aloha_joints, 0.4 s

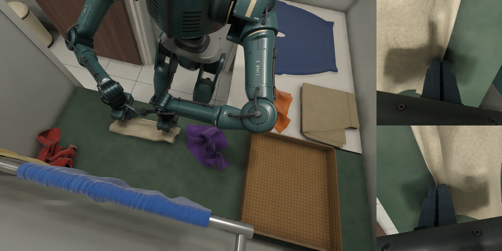R joints 40 31 -63 107 49 -97 -36, 384 -111 800, 1 1 -100, 99 15 1, 2. L joints 78 26 -112 110 70 -70 9, 348 71 800, -1 1 -100, -99 -16 1, 2. Torso joints 412. Base. Camera 577 235 1530, -34 -11 -93, -41 91 5
[1.364, 0.450, -1.949, 1.916, 1.224, -1.215, 0.152, 0.02, 0.691, 0.535, -1.100, 1.863, 0.851, -1.696, -0.629, 0.02, 0.412, 0.000, 0.000, 0.000]

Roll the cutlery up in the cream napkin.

[1.363, 0.451, -1.950, 1.920, 1.221, -1.215, 0.155, 0.06, 0.688, 0.537, -1.101, 1.866, 0.849, -1.694, -0.628, 0.11, 0.412, 0.000, 0.000, 0.000]
